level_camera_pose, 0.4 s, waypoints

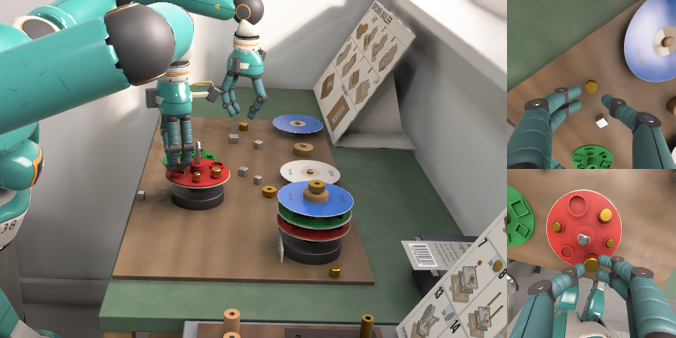R -118 471 1023, 2 100 -4, 39 -4 -92, 14, tips 0 -16 145, 12 17 147, -12 13 145. L 0 507 1394, 0 100 0, 84 0 -55, 28, tips 0 23 145, 12 -22 147, -12 -22 147. Base. Camera 567, 2 43 90, 100 -5 0
R470618506502600496539496408014t500500500i500500500m500500500 L500627598500600500584500445028t500500500i500500500m500500500 B500500500

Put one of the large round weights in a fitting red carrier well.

R470619506503600498538497408001t500503499i500494498
